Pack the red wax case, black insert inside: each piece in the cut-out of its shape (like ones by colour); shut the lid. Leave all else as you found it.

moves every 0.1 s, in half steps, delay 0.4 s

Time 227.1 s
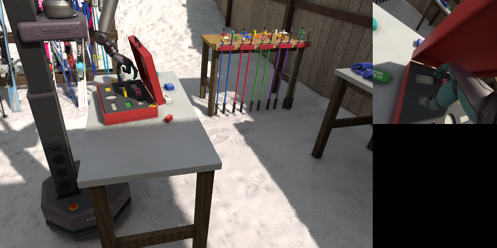C532 R417644608499600491600500493073t515503625i524591625m506591626r490540566l478539559e414512633

R560484611477524508500
R598476587479530508500
R625472563481536509500
R643474531483542510500
R649480502485546510500
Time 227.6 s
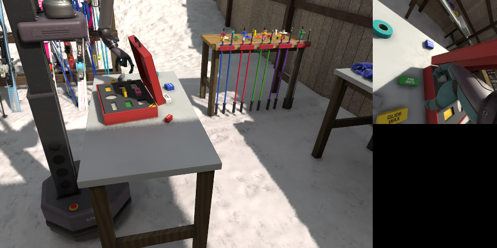C532 R410645634494598479597500474073t515503625i524591625m506591626r490540566l478539560e405509638

R646492463485548508500
R638504432487548509500
R625514405490546507500
R612524387491544508500
R597532374494540507500e561542432
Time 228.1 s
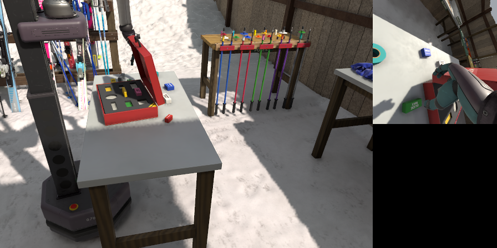C532 R432641646483594469588500452073t515503625i524591625m506591626r490540566l478539560e418513631

R587536365494538505500
R577540362494536505500
R572542358494536505500
R570544358496534505500
R567546361496534505500
